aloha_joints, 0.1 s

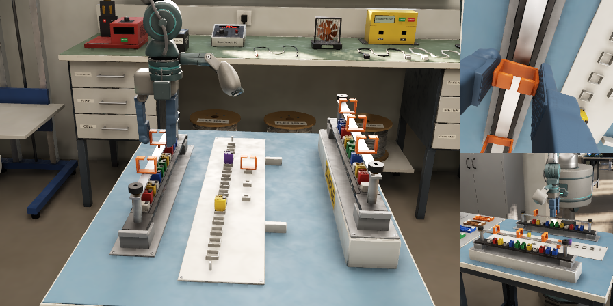R joints -20 50 110 0 20 100, 502 172 115, 0 0 -100, 98 18 0, 37. Torso joints 411. Base. Camera 875 -800 504, -22 90 -38, 97 24 1
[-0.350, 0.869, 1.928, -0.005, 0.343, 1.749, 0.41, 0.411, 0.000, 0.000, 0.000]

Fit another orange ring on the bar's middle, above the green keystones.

[-0.349, 0.880, 1.926, -0.005, 0.334, 1.749, 0.00, 0.411, 0.000, 0.000, 0.000]
